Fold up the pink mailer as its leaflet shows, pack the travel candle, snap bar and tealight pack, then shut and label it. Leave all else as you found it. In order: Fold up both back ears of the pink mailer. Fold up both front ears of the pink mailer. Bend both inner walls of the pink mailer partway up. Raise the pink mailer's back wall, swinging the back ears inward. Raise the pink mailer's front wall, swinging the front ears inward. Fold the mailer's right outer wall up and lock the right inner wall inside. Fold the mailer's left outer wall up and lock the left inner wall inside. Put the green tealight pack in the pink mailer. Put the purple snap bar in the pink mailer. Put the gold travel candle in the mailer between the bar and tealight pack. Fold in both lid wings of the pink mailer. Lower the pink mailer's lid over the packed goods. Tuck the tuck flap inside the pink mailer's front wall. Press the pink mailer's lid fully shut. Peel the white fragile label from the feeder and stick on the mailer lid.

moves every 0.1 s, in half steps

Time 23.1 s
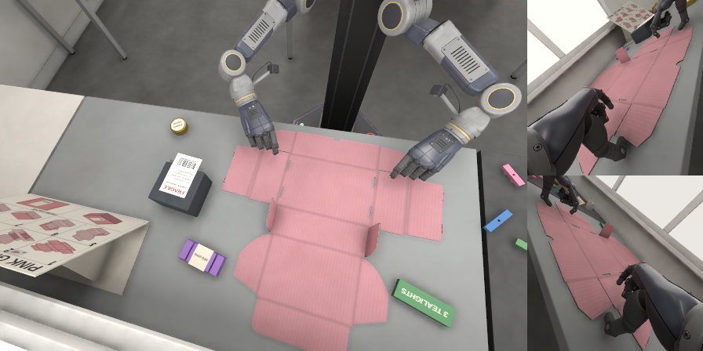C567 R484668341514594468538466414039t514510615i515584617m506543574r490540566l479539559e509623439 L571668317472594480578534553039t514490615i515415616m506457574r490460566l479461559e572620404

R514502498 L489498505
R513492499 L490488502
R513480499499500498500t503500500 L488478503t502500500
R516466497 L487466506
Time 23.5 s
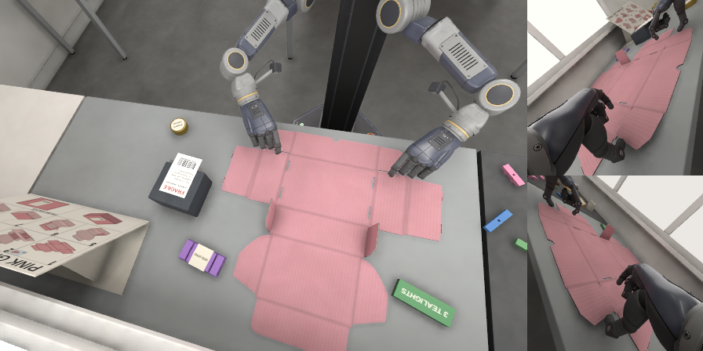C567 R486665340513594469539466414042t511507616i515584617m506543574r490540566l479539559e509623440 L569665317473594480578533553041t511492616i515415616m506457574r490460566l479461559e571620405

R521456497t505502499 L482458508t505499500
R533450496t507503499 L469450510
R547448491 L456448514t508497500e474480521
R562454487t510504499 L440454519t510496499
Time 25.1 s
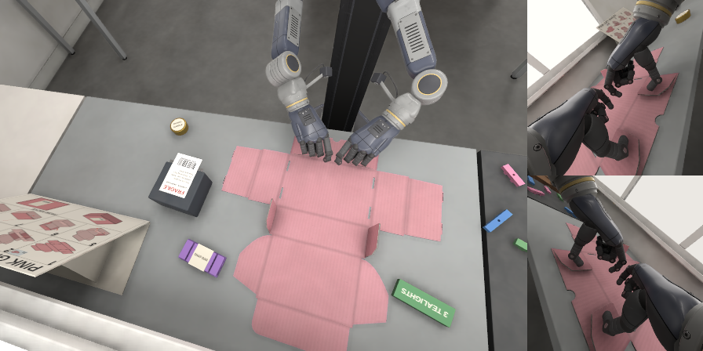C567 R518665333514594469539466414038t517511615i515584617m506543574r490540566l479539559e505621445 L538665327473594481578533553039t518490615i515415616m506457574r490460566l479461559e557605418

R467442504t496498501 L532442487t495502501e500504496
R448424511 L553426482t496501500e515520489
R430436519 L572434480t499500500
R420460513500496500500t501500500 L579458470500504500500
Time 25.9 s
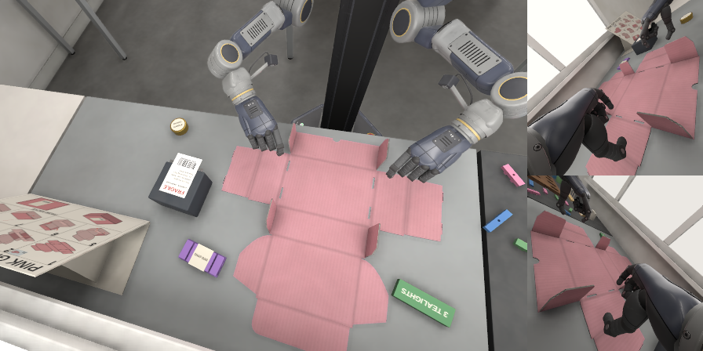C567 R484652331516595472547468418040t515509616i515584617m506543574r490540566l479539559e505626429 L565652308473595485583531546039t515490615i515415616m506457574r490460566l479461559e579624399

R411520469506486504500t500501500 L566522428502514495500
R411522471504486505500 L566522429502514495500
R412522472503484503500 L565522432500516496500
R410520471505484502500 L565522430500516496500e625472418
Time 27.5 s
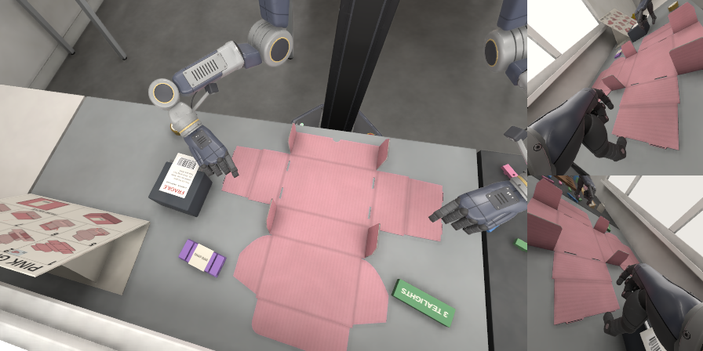C567 R456660321517597480561474426039t515510616i515584617m506543574r490540566l479539559e488624393 L586660285476597491591526532039t515490615i515415616m506457574r490460566l479461559e625622371

R503566497 L491566504
R507550497 L487550506
R510514498 L489514505
R515506500t500499500 L489500505
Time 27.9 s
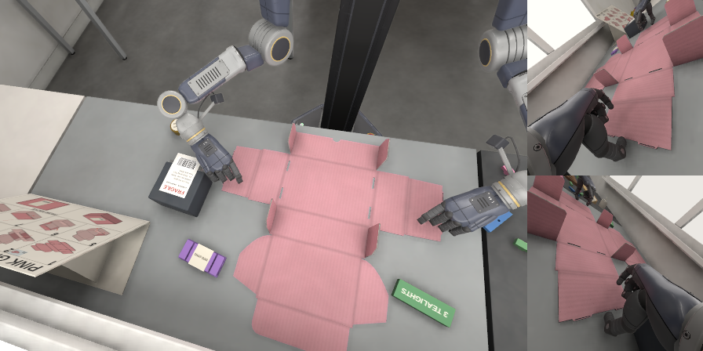C567 R457668320516597480561474425038t514511615i515584617m506543574r490540566l479539559e489625394 L583668286476597491591526532039t514490615i515415616m506457574r490460566l479461559e622623372

R514504498 L486500504
R514494498 L486490504t501501500
R514482498t502499500 L486480504
R519468498 L483468506t503498500
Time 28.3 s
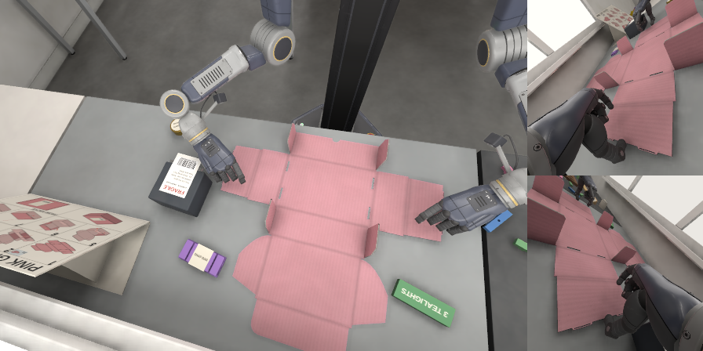C567 R459666319516597480561475425043t512506616i515584617m506543574r490540566l479539559e490625395 L581666286477597491591525532043t512494616i515415616m506457574r490460566l479461559e622624372

R525458497t504502500 L476458511
R537452494t506504499 L463452515t506495499
R549452491t508506499 L451452518e497502503
R564460486t510508498 L435460521t509492498
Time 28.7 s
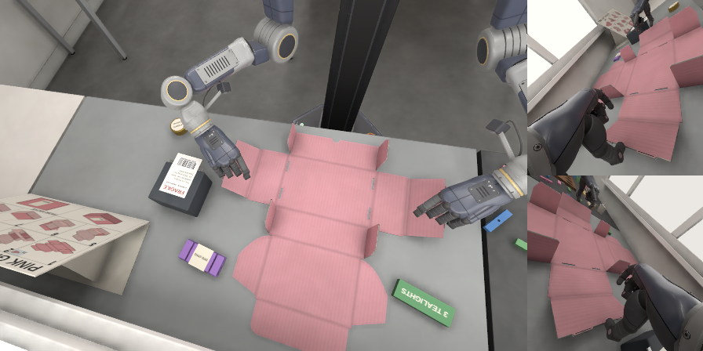C567 R465655318514597480562475425046t508502616i515584617m506543574r490540566l479539559e492626396 L576655288478597490591524532045t508496616i515415616m506457574r490460566l479461559e622624373

R576472482t512511498 L422472523t511491497
R586490480t513512497 L412488525t513490497
R575506481t512509498 L423504520t512494498
R508510498 L491506500t508500501
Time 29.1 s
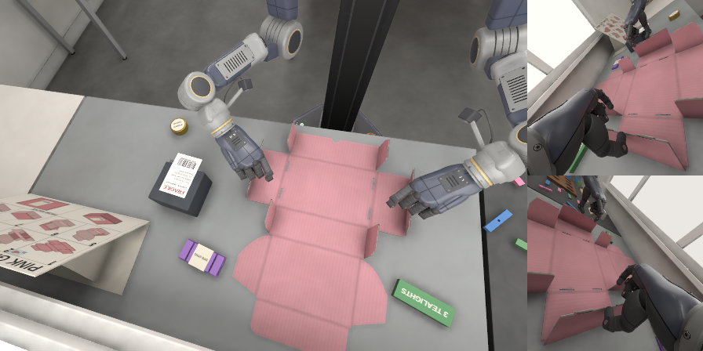C567 R479651314516597481562475426031t520518612i515584617m506543574r490540566l479539559e496627400 L561651292477597491592525532033t520484612i515415616m506457574r490460566l479461559e618625373

R440502519t503497502 L561500485t504503502
R410498529t502495502 L596496479t502505502
R413494527t501496502 L591494482t501504502
R447494518t496496502 L556496487t495503502e527486487
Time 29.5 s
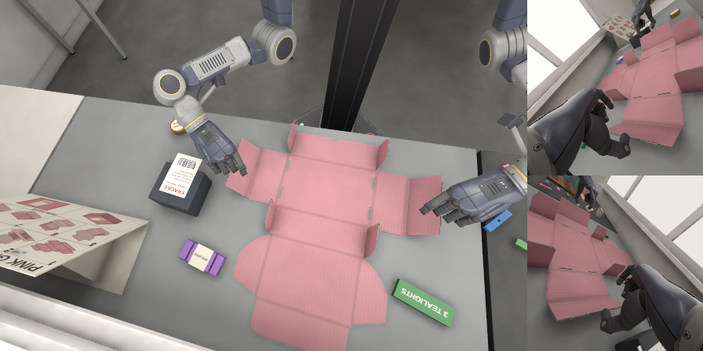C567 R461651319517596480561474426037t522512615i515584617m506543574r490540566l479539559e491625394 L579651287476597491591526532037t522488615i515415616m506457574r490460566l479461559e622623372

R481498507t494497501 L520498495t493503501
Rt494498500
Lt497501500
hold
hold
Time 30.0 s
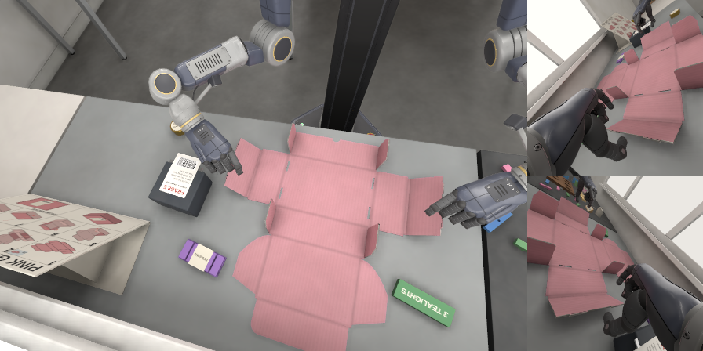C567 R460651319517597480561474426040t515509615i515584617m506543574r490540566l479539559e490625394 L580651287476597491591526532040t515491615i515415616m506457574r490460566l479461559e624622371

R500498504 L499498503
hold
hold
R501498502
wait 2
Li500499501m500500501
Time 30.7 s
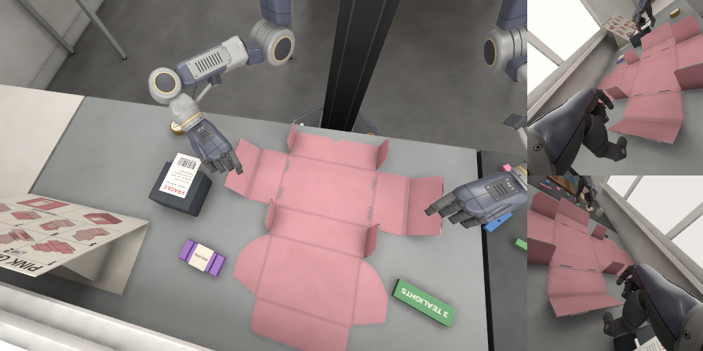C567 R460651320517597480561474426040t515509615i515584617m506543574r490540566l479539559e490625394 L580651287476597491591526532040t515491615i515415616m506457574r490460566l479461559e624622371

Lt501505504i501494505m500499511
Lt503512507i504487508m499490531
Lt499517507i505486507m499461546
Lt497514503i506490503m501441536
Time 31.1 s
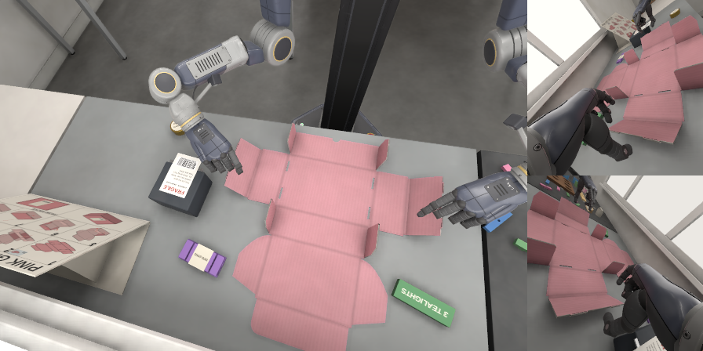C567 R460651320517597480561474426040t515509615i515584617m506543574r490540566l479539559e490625394 L580651287476597491591526532074t516506623i520399625m505433618r490460566l479461559e624622371

Lt501508501i505496501m501456517
Lt500504500i503496499m501476502
Lt500502500m500490500
hold
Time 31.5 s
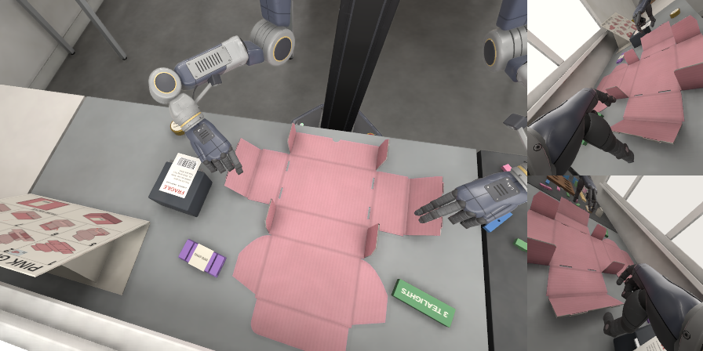C567 R460651320517597480561474426040t515509615i515584617m506543574r490540566l479539559e490625394 L580651287476597491591526532096t515512623i523397625m506396626r490460566l479461559e624622371

Lt503502500i499499500m499499500r500502500l501502500
Lt514513494i499496498m498515501r499501505l501500505
Lt514519491i499510502r499499507l500499506
Lt513516491i501515503m498512501r499498508l499499507
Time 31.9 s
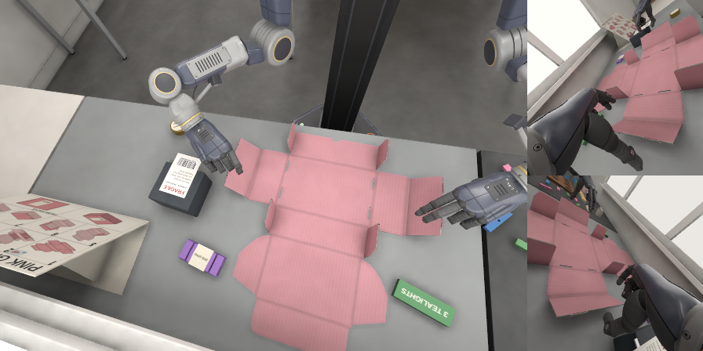C567 R460651320517597480561474426040t515509615i515584617m506543574r490540566l479539559e490625394 L580651287476597491591526532096t529526617i522402626m504408627r490461572l479461564e624622371

Lt512509493i501515502m499510501r500498508l499498507
Lt513504495i500515501m499509501r500497508l500498507
Lt510501497i499515500m500509501r500496508l500497507
Lt508501498i499514500m500510501r499497507l499497507
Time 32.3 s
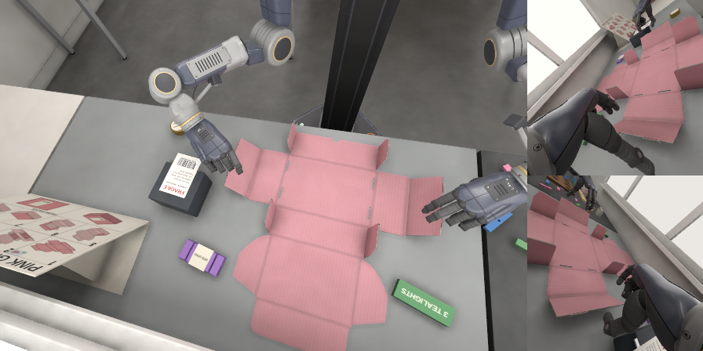C567 R460651320517597480561474426040t515509615i515584617m506543574r490540566l479539559e490625394 L580651287476597491591526532096t543532611i522422628m503419628r489457583l479459574e624622371

Lt508500498i499513499m500510500r499499505l499498506
Lt509500497i499512499m500511499r500500504l500499504
Lt513500495i499511499m501511499r500500504l500499504
Lt511500495i499509498m501510498r500500504l500500504
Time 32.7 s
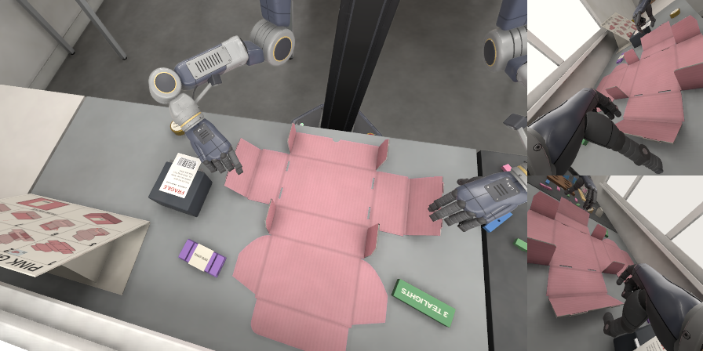C567 R460651320517597480561474426040t515509615i515584617m506543574r490540566l479539559e490625394 L580651287476597491591526532081t556531607i521438627m504434627r489457589l478457580e624622371

Lt510499496m501510498r500500504
Lt510499495i500503499r500500504l500500503
Rt500499501i500501501m500500501 Lt508499496r500500504l500499503
Rt501495505i502507506m499501514 Lt508499496r500499504l500499503
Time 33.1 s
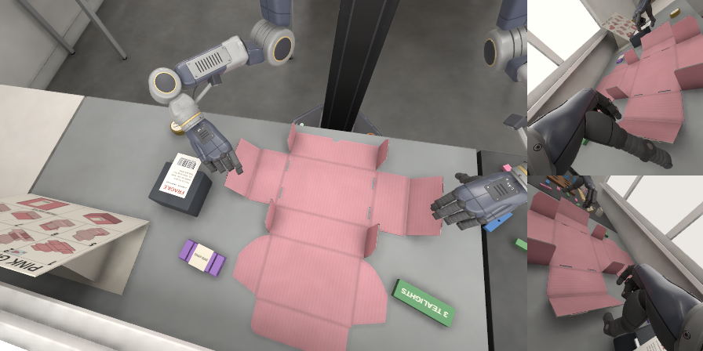C567 R460651320517597480561474426041t515509616i515585618m506543575r490540566l479539559e490625394 L580651287476597491591526532073t568530601i521442625m504442625r489456594l478457584e624622371

Rt502488508i504515508m499514535 Lt507499496r500499504l500499503
Rt500483507i506516506m500544546 Lt508499496r500499504l500499503
Rt498485503i506512502m501553534 Lt509498494r500499504l500499503
Rt499491500i505505500m501546514 Lt508500493r500499504l500499503
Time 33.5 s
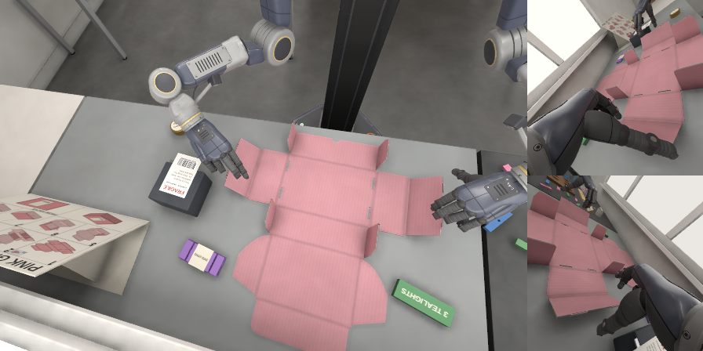C567 R460651320517597480561474426093t515490624i522605625m506590626r490540566l479539559e490625394 L580651287476597491591526532069t579526597i521442625m504442625r489455599l478456588e624622371

Rm501525501 Lt508501492r500499504l500499503
Rt500499500i501501500 Lt506500495r500499504l500499503
Rt500502501i500498501m500500499 Lt507498495r500499504l500499503
R506486495502492504500t500510501i500489501m500489500 L489490514500514500500t509498492r500499504l500499503
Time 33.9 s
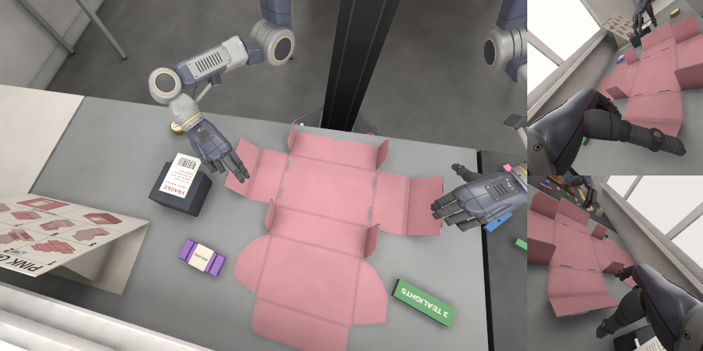C567 R460651320517597480562474426096t515490624i524603625m506604625r490540566l479539559e490625394 L580650287476597491591526531067t589524590i521442625m504442625r489454605l478454592e624622371

R517464485505480506500t500512501i500488501m500487500 L470478534501538497500t510498489r500499504l500499503
R524454476509474509500t500513500i500489499m500487500 L453476542501548497500t510497488r500498504l500499503
R525458473509474509500t499512500i500490499m500488500 L443484540499542498500t509497488r500498504l499499503
R526466470508476507500t500513500i500489500m500488500 L430494539497536499500r500497504l499498503
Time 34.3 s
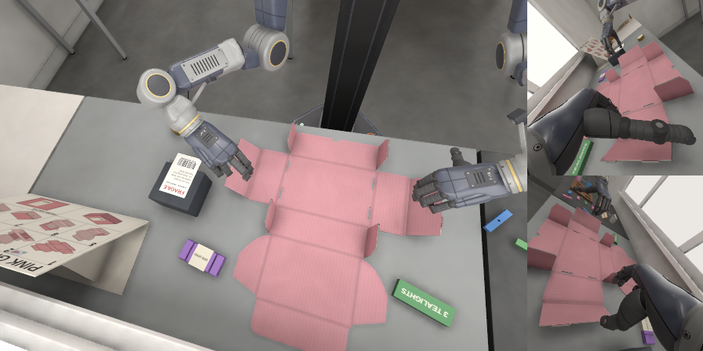C567 R465642314513599489576483438065t515506624i524587625m506586625r490540566l479539559e486621386 L569647295476597499597524501063t602520575i521442625m504442625r489451610l477453597e627620365

R527472468508476507500t500514500i500487500m500488500 L414502542496532500500t504498495r499497504l499498503
R531480462508476507500t500512500i500487500m500488500 L405510542494526501500t503499496r499497504l500498503e484500481
R533490452508478507500t500510500i500489500m500489500 L407514537494522501500t503499496r499498503l500498503
R535496446507478506500t500503500i500495500m500495500 L411518532496518502500t504498495r500497503l499498503
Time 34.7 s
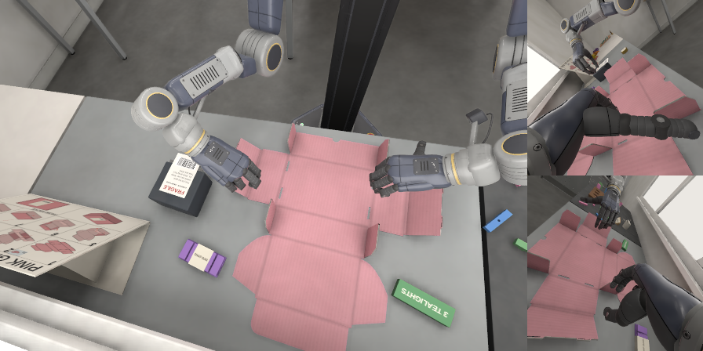C567 R472639305509600497587491451036t515521624i524572625m506572625r490540566l479539559e483616376 L549649304476597500595524481061t606518570i521442625m504442625r488448615l476450601e623620361

R536500446507478506500t500502500i500497500m500497500 L413524532496516502500t505497493r500497503l499498503
R535502448507480506500t500499500i500499500m500499500 L419536529496512502500t506496490r500497503l499497503
R534504449507480506500t500507498i500496499m500496499r500500499l500500499 L426548526496508502500t507495487r500497503l499497503
R532506450506480504500t500503500i500499500m500499500r499500500l500499500 L438558522498504501500t506495487r500497503l499497502
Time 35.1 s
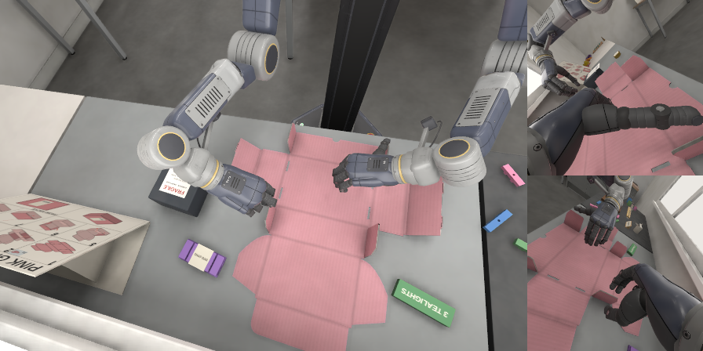C567 R479640293505600505594497466030t515524624i524569625m506569625r490540566l479539559e481607365 L531658310475597500593524473054t614510558i521442625m504442625r488443619l475446605e617620358

R531512453506482504500t500507499i500497500m500497500r500500499l500500499 L447564518t505495487r500497503l499497502
R524524467504488505500t500498501i500502501m500501501r500500501l500500501 L466562512t504495486l499497502
R513538485501494502500t500498500 L486552504t503496489l499497502
R505534497500498500500i500502500m500502500 L499532503t502497493l499497502e498498496
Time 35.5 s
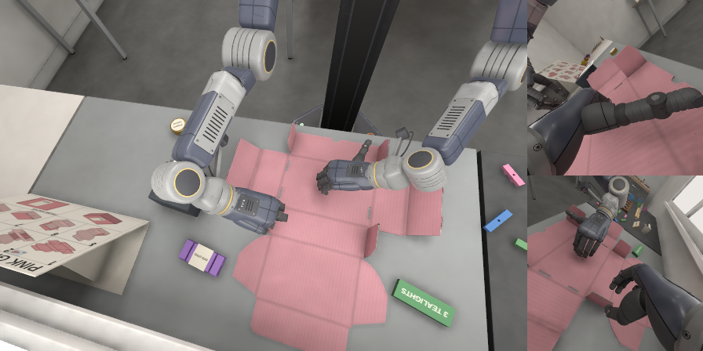C567 R483646287503600508596500473030t515524624i524570626m506569625r490540567l479539560e480599357 L525669311474597500593525473047t619505542i521444624m504442625r488441622l474442607e613621357

Rt500499500 Lt502497494i500497501l500496502
Rr500500499 Lt502497494i500497502m499500500l502497501
L503524501t502496492i501498501l503498500
Li501499501
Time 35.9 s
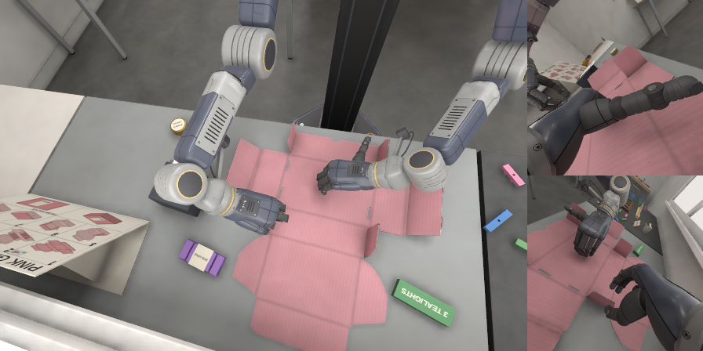C567 R483647287502600508596500473032t515523624i524570625m506570625r490540566l479539560e480598357 L525669311473596500593526473041t622498534i521443624m504442625r488441622l474438609e613621357

R498500501
Li500500501
hold
R499500498 Li499500501
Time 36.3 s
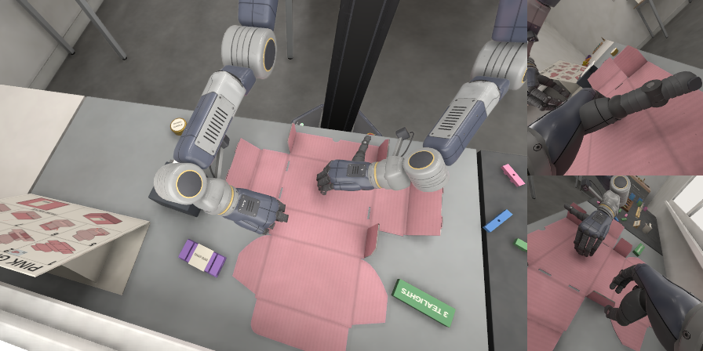C567 R483647287502600508596500473032t515523624i524570625m506570625r490540566l479539560e480598357 L525669311473596500593526473039t622497533i521444624m503442625r488441622l474438609e613621356

Li499499501m501500500
Li499498502
Li500496502
Li500494502
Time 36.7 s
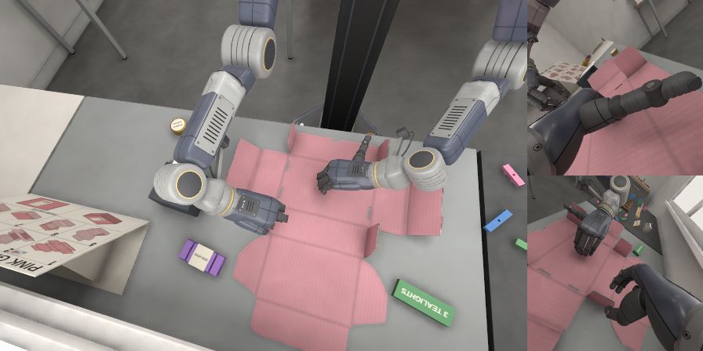C567 R483647286502600508596500473032t515523624i524570625m506570625r490540566l479539560e480598357 L525669311473596500593526473039t622497533i520444625m504442625r488441622l474438609e613621357

R500504500t500504500i500495500m500495500 Li501491502
R500518500 Li502489502
R498532501t500504500i500495500m500495500 Li503488503
R498538501t500504500i500495500m500495500 Li503489503
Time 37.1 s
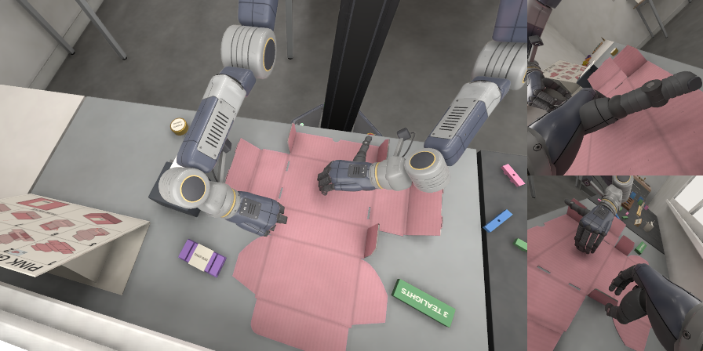C567 R483652286502600508596500473022t515528624i524565625m506564625r490540566l479539560e480598357 L525669311473596500593526473041t622497533i522441625m504442625r488441622l474438609e613621356

R498534501i500495500m500495500 Li502492502m499500500
R498520501t500503500i500495500m500495500 Li500494502
Rt500503500i500495500m500495500 Li498497502
Rt500504500i500495500m500495500 Li497501501
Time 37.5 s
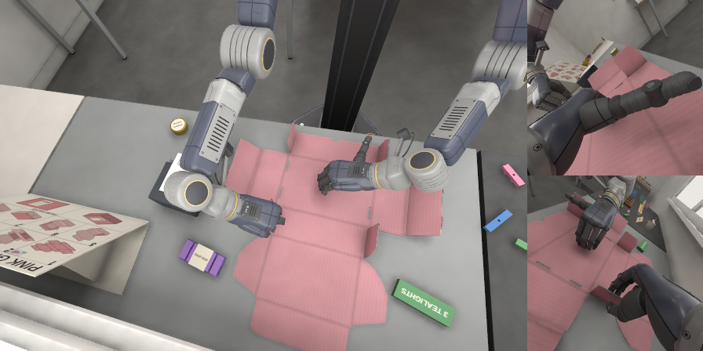C567 R483656286502600508596500473012t515531624i524558626m506558625r490540566l479539560e480597356 L525669311473596501593526473040t622497533i521443625m503442625r488441622l474438609e613621356

Rt500504500i500495500m500495500 Li497502501
Rt500504500i500495500m500495500 Li498500501m501500500
Rt500504500i500494500m500495500 Li500497502
Rt500504500 Li503495501
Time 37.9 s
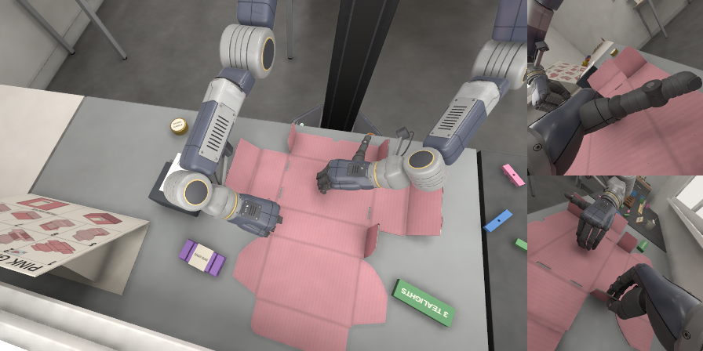C567 R483656287502600508596500473002t515536624i524552626m506552626r490540566l479539560e480597356 L525668312473596501593526473039t622497533i519444626m504442625r488441622l474438609e613621356

R501500502498500501500t500501500i500498499m500499499 Li503493501
R504496509486500504500t501512496i498494497m500495497r500500499l500500499 Li504494500
R509492520477500506500t502523490i497489495m499489494r500500497l501500497 Li504494501
R513490527474500506500t504530485i496486493m498486492
